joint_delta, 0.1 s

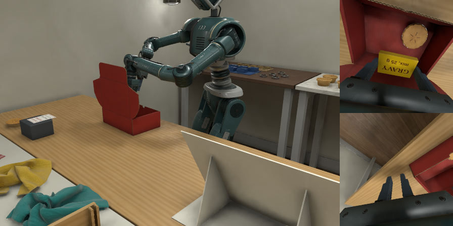R joints 69 39 -86 116 54 -84 77, 443 -123 141, 31 0 -95, 0 100 0, 22. L joints 59 19 -62 81 46 -99 77, 544 110 134, 18 11 -98, -45 89 2, 88. Torso joints 464. Base. Camera 759 1622 586, -27 -91 -32, -96 28 -1

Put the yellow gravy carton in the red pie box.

L501488497478494514494496 B500500500
